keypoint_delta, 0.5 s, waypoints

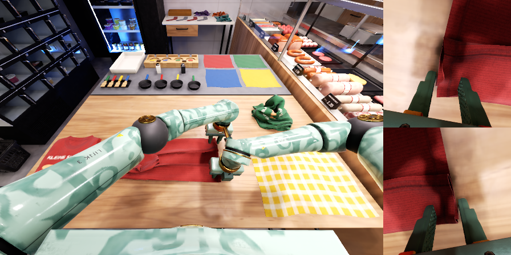R 112 537 173, -9 100 0, 100 9 -1, 31. L 110 537 340, -8 100 0, -100 -8 0, 31. Base. Head 0 52. Camera 1352, 0 78 62, 100 0 0

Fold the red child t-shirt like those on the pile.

R497503500520502501480498501 L497503500515502500484499500 B500500500 E501500
